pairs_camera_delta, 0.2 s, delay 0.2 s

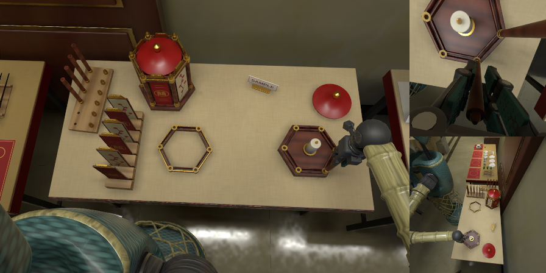R 458 73 1097, 2 33 94, 99 12 -6, 16. Base. Camera 1252, -1 -34 -94

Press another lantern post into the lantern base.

position x=-1 y=+1 z=+9 grip=-16 | base forward=+0 left=+0 turn_left=+0.0
